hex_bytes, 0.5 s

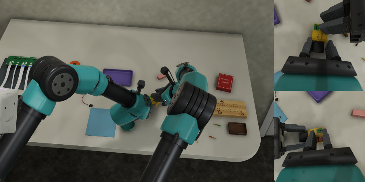R 116 1149 1023, -62 64 46, 59 0 81, 21. L 71 1166 981, 49 57 67, 81 0 -59, 43. Camera 1196, 2 74 67, 100 -3 0

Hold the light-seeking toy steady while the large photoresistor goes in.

82D8007B9800800800B1E8328017B980080080079C
